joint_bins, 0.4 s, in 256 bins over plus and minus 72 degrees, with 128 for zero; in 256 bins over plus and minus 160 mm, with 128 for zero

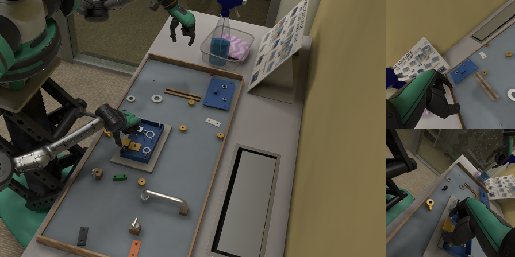R joints 55 50 -71 117 79 -56 -35, 369 -40 814, 3 1 -100, -2 100 1, 24, tips 15 20 124, 15 74 126, 6 43 74, -10 40 66, -22 39 59. L joints 5 45 21 125 48 -90 11, 442 377 949, 0 0 -100, -100 0 0, 28, tips 15 -17 124, 15 -76 125, 6 -43 74, -9 -40 66, -21 -39 59. Torso joints 246. Base. Camera 766 -883 1838, -13 68 -72, 96 27 8

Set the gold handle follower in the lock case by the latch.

129 128 129 129 128 127 129 64 128 128 128 128 128 128 128 128 128 128 128 128 128 128 128 128 128 128 128 128 128 128 74 128 128 128 128 128 128 128 128 128 128 128 128 128 128 128 128 128 128 128
